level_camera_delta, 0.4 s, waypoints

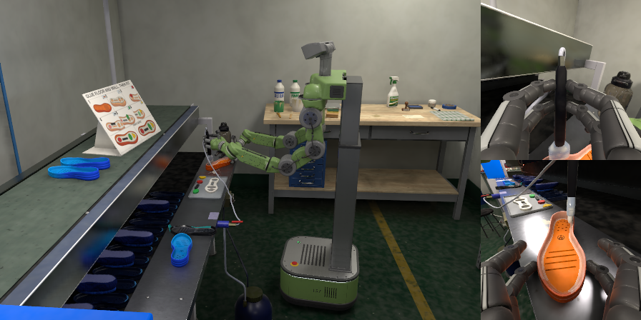R -102 838 2423, -55 35 -76, -81 0 59, 103, tips 18 -57 146, 18 62 147, -18 45 147, -18 -44 147. L -194 683 2332, -58 -3 82, 82 -10 57, 9, tips 18 12 145, 18 -13 145, -18 -14 146, -18 13 146. Base. Camera 869, 0 33 94, 100 1 0

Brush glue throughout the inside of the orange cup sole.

R500500500500500500501i500499500m500498500r500503500 L494499498500503500491t500478488i500534480m500533481r500468481 B500500500
